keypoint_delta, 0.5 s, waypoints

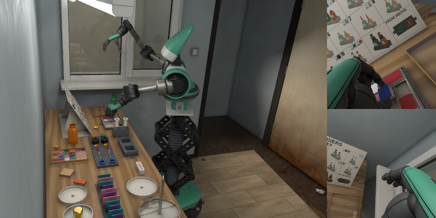R -350 411 2182, 0 100 0, -100 0 0, 96, tips 15 -12 123, 21 106 124, 4 106 125, -13 107 122, -28 104 102. L -340 892 2052, -24 97 3, 91 21 36, 12, tips 15 -28 124, 15 -66 125, 7 -45 63, -10 -42 57, -22 -42 51. Base. Camera 933, 3 36 93, 100 -9 0

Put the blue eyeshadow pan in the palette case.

R500500500t500500500 L504504499489497495511502504t501490497i501510497m500500500r500500500l500500500 B500500500
